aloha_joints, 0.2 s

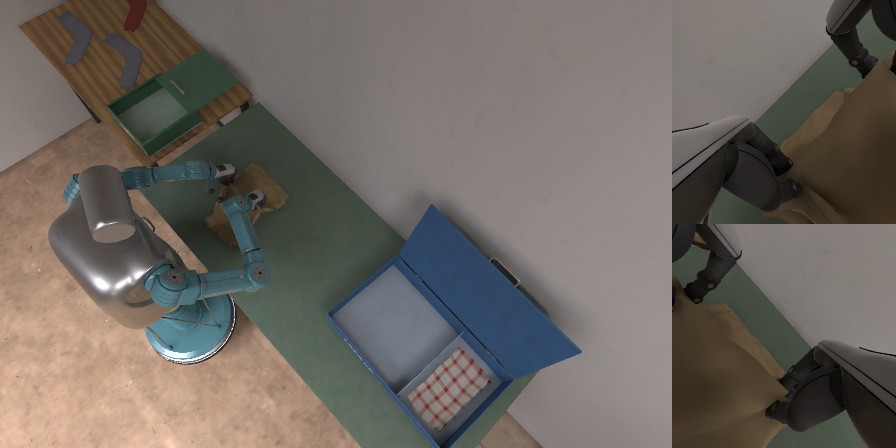R joints 58 25 -68 103 23 -81 60, 521 -71 115, 4 0 -100, 99 12 4, 4, tips 16 34 125, 22 52 126, 4 54 124. L joints 40 19 -44 106 12 -87 43, 517 98 114, 4 0 -100, -100 8 -4, 2, tips 14 -30 124, 21 -47 125, 6 -48 125. Torso joints 340. Base. Camera 100 -841 1827, 32 25 -91, 70 -72 4
[0.691, 0.336, -0.774, 1.857, 0.209, -1.517, 0.747, 0.02, 0.014, -0.030, 0.124, 0.021, -0.047, 0.125, 0.006, -0.048, 0.125, 1.004, 0.445, -1.183, 1.802, 0.406, -1.407, 1.055, 0.05, 0.016, 0.034, 0.125, 0.022, 0.052, 0.126, 0.004, 0.054, 0.124, 0.340, 0.000, 0.000, 0.000]

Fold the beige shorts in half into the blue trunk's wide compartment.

[0.735, 0.328, -0.749, 1.898, 0.243, -1.598, 0.733, 0.00, 0.019, -0.064, 0.110, 0.019, -0.026, 0.114, 0.005, -0.039, 0.119, 1.038, 0.452, -1.149, 1.853, 0.442, -1.466, 1.047, 0.00, 0.019, 0.067, 0.110, 0.019, 0.028, 0.114, 0.004, 0.047, 0.120, 0.340, 0.000, 0.000, 0.000]
